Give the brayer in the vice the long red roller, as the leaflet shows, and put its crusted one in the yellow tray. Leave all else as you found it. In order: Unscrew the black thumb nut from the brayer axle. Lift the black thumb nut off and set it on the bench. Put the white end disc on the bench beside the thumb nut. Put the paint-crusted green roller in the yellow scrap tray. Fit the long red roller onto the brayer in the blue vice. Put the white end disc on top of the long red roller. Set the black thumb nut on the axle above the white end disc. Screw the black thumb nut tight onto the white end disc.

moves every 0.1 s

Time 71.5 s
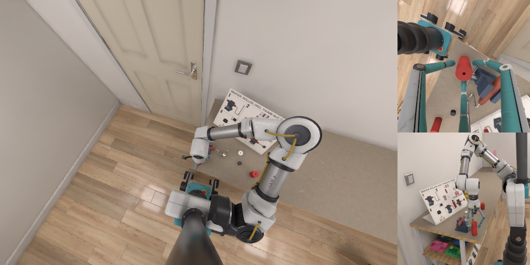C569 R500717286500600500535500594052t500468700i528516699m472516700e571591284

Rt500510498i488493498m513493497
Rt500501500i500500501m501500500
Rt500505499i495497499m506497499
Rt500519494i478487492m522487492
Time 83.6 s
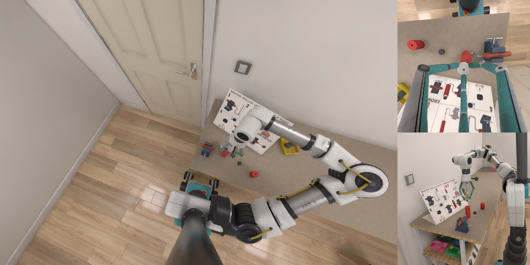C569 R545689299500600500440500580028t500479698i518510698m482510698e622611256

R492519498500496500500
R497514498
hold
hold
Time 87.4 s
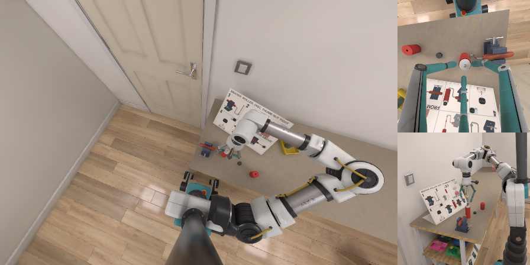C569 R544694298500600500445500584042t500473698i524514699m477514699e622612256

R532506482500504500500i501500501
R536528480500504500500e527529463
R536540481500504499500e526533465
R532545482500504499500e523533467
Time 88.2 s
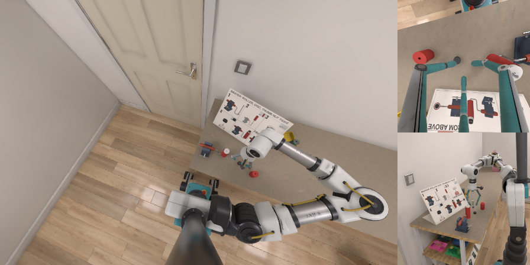C569 R564713287499600500453500588044t500471699i525514700m476514699e636631235

R515536491500504499500
R508524495
hold
R500503498
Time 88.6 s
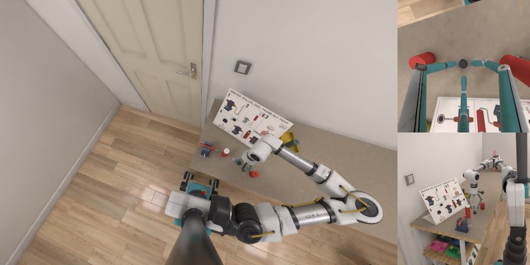C569 R569725285500600500457500590044t500471699i525514700m476514699e638636232

hold
hold
hold
R499509500500496500500
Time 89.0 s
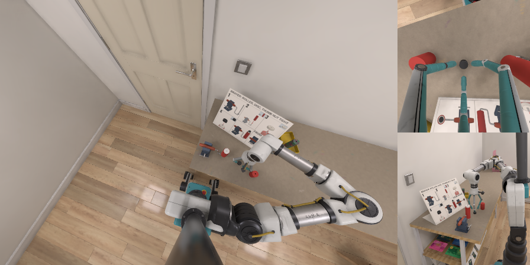C569 R569725285500600500457500590044t500471699i525514700m476514699e638636232

R499519500500491500500
R499524499500487500500e502508501
R499522499500486500500e501506501
R499514499500489500500
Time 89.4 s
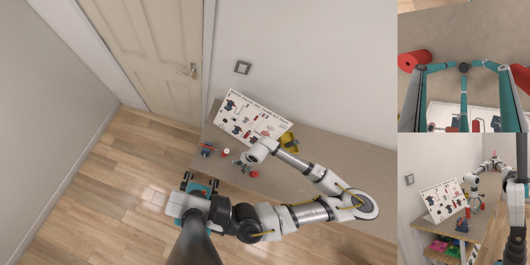C569 R569733285500600500445500583044t500471699i525514700m476514699e638638233

hold
hold
hold
hold
Rt500502500i497498500m502498500
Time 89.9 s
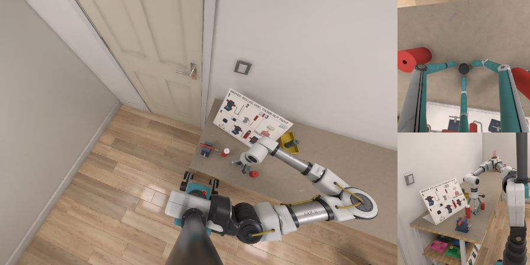C569 R570734285500600500442500581044t500471699i525514700m476514699e638639234

Rt500508500i492496500m507496500
Rt500501500i498499500m502499500
Rt500506499i493496498m507496498
Rt500502500i498498500m502499500
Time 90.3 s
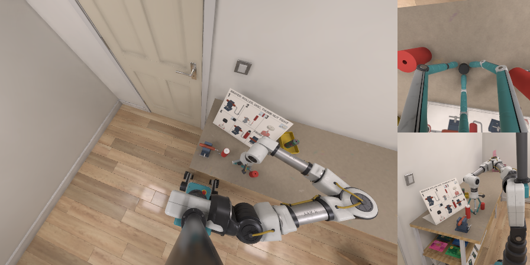C569 R570734285500600499442500581035t500476699i520512700m480512699e638639234

Rt500504500i496498500m503498500
Rt500503501i498499501m502499501
Rt500505499i494497498m505497498
Rt500509497i487493496m512493496
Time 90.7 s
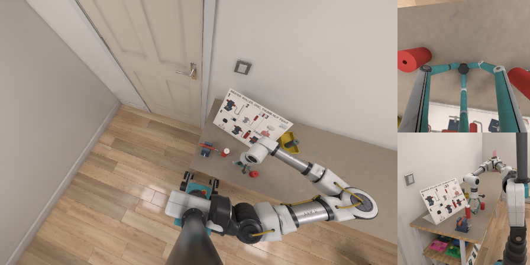C569 R570734285500600499442500581024t500481699i515509699m484509699e638639234

Rt500514495i482489493m518490493
R498497500
R498489500501499500500t500512496i483490493
R496478501501498500500
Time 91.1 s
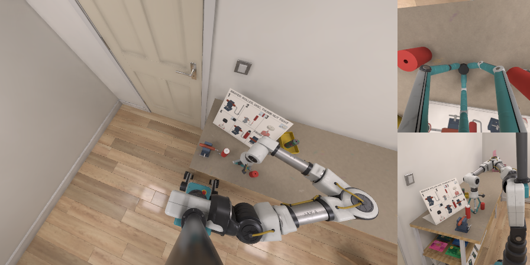C569 R569732285500600500441500581022t500483698i515509699m485509699e638638234

R491465503500497500500m517490493
R486455506500496500500
R480449510500496500500e491474513
R476446512500496499500
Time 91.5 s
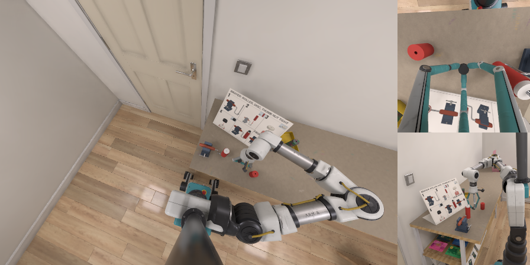C569 R566720287500600500439500579022t500483698i515509699m485509698e637633235

R472445513500497499500
R470446514500497500500
R468447514500497500500e483470523
R467448515500496500500e479468524
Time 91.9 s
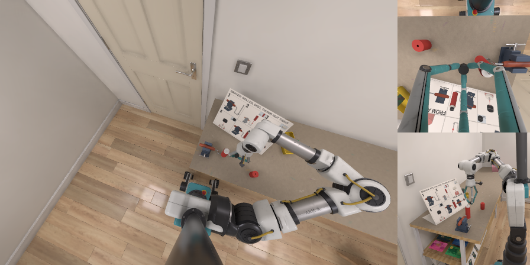C569 R557702291500600500436500577022t500483698i515509699m485509698e631621244

R464451517500496500500e476467526
R463458517500496500500e475470526
R468479514500497501500
R476500510500497501500
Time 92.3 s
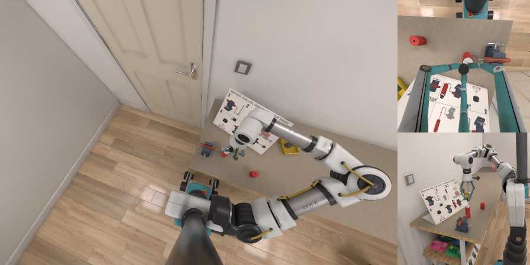C569 R545689297500600500432500573022t500483698i515509699m485509698e623611254

R487515506500497501500
R494519503500497500500
R497514500500497500500
hold
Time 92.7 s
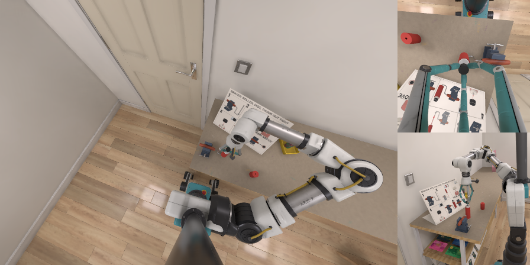C569 R543694298500600500430500571022t500483698i515509699m485509698e621612258

hold
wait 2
R499501499
R499502498
R498504498
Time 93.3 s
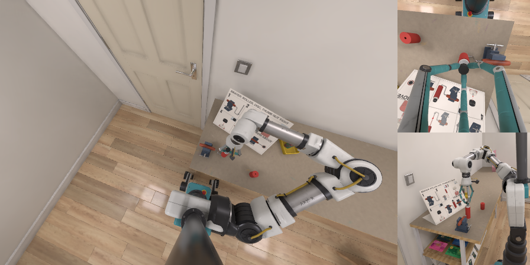C569 R543695298500600500429500571022t500483698i515509699m485509698e621613258

R498504499
R498504499
R499504499
Ri482491493
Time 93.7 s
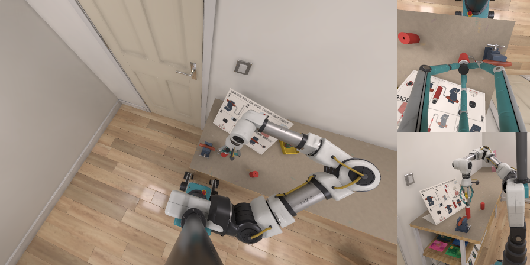C569 R543696298500600500429500571022t500483698i515509699m485509698e621614259

hold
hold
hold
R498501499
R498502499500504500500t500510497i483490493m516490494
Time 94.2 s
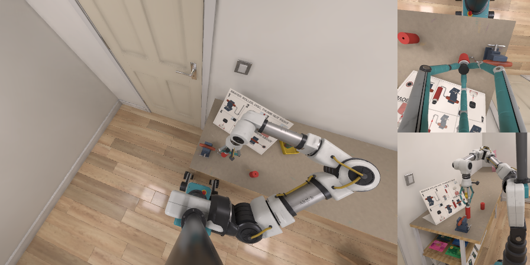C569 R543697298500600500429500571022t500483698i514509699m485509698e621614259

R498502500500523500500e500495496
R499501500500546500500
R499499499500562500500e497486491
R499499499500570500500i483492494
